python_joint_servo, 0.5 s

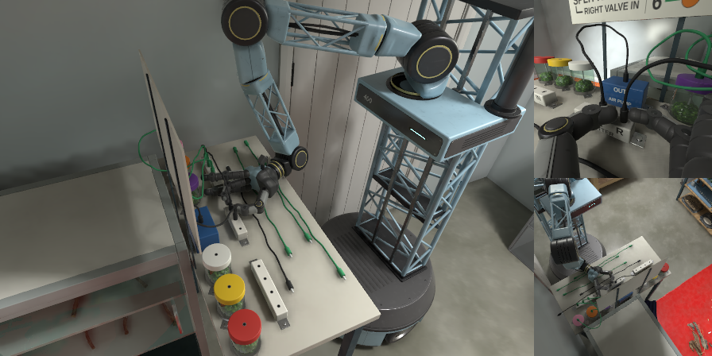R joints 25 74 3 129 -44 -100 72, 644 -38 897, 94 33 -9, 33 -94 0, 14, tips 0 -20 158, 30 123 158, 0 18 160, -30 120 161. Torso joints 625. Camera 910 664 1678, -36 -65 -67, -88 47 1
arm.servo_j([0.436, 1.294, 0.044, 2.257, -0.770, -1.753, 1.262])
arm.gripper.move(0.014)
arm.move_thumb(0.000, -0.020, 0.158)
arm.move_index(0.030, 0.123, 0.158)
arm.move_middle(0.000, 0.018, 0.160)
arm.move_ring(-0.030, 0.120, 0.161)
torso.move(0.625)

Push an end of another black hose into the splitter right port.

arm.servo_j([0.542, 1.316, 0.071, 2.335, -0.865, -1.768, 1.138])
arm.move_thumb(0.000, -0.019, 0.158)
arm.move_index(0.030, 0.125, 0.157)
arm.move_ring(-0.030, 0.129, 0.153)
